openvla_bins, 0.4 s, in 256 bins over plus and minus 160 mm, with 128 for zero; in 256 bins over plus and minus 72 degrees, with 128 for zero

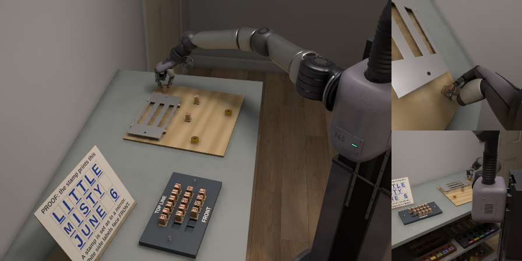R -117 -169 1706, 0 80 60, -100 1 -1, 5, tips 13 26 104, 13 50 105, 5 37 61, -8 34 55. Base. Camera 935, 0 -80 -61

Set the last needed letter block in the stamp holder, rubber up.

125 112 106 128 128 128 0 129 132 126 129 125 127 128 128 126 128 128 127 128 128 128
